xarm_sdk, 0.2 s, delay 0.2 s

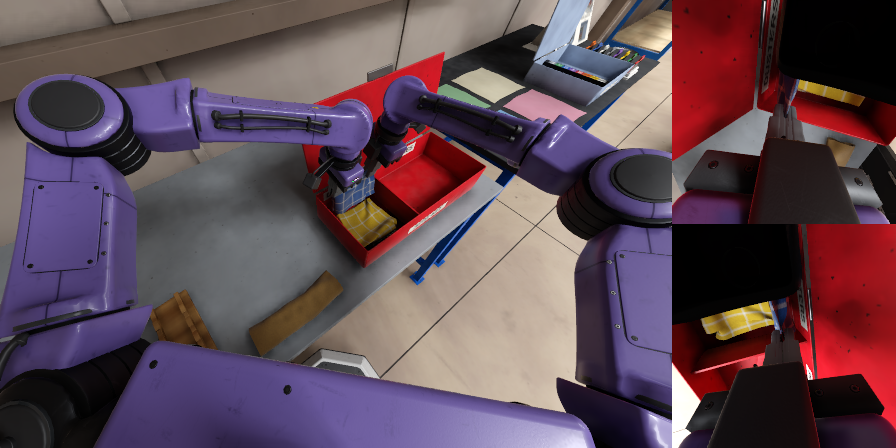R 602 -6 153, 9 22 -97, 67 70 22, 4. L 521 73 153, 18 14 -97, -67 -71 -22, 4. Base. Head 9 56. Camera 120 11 601, 55 8 -83, 15 -99 0
right.set_servo_cartesian([602.3, -5.5, 152.7, 167.0, -4.9, 137.4])
right.set_gripper_position(35)
left.set_servo_cartesian([520.6, 73.0, 153.3, -167.2, -1.9, -44.1])
left.set_gripper_position(33)
base.move(0.0, 0.0, 0.0)
head.move(8.7, 56.1)

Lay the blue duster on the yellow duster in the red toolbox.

right.set_servo_cartesian([588.6, -20.3, 132.8, 167.6, -4.9, 137.3])
right.set_gripper_position(0)
left.set_servo_cartesian([506.6, 58.9, 133.4, -168.0, -1.9, -44.2])
left.set_gripper_position(0)
head.move(8.7, 55.9)
